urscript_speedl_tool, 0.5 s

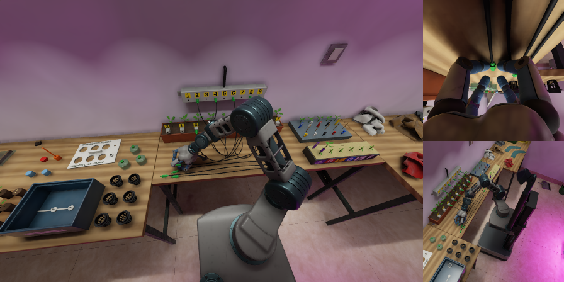R -195 696 420, -63 78 -2, -54 -45 -72, 29, tips 0 -24 158, 24 0 157, 0 24 157, -24 0 158. Base. Head -8 50. Camera 724, 0 77 64, 100 0 0

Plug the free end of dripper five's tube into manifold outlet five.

speedl(in_tool([0.000, 0.000, 0.000, 0.00, 0.00, 0.00]), a=5)
rq_move(240)
set_thumb([0.000, 0.023, -0.001])
set_index([-0.017, 0.000, 0.001])
set_middle([0.000, -0.019, 0.000])
set_ring([0.018, 0.000, 0.000])
set_base([0.000, 0.000, 0.000])
set_head([0.00, 0.00])
